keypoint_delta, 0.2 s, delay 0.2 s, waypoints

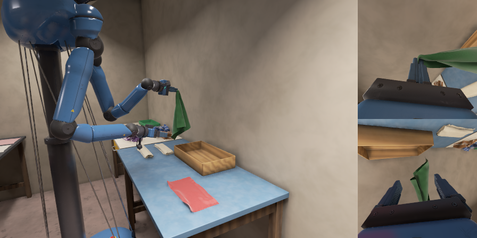R -130 296 1193, 59 31 75, -78 0 62, 85. L -27 38 1365, 73 20 66, -15 98 -14, 2. Base. Camera 541, -1 17 99, 100 4 0

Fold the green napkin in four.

R498500501502501497505501500 L501500499495506503496497505 B500500500
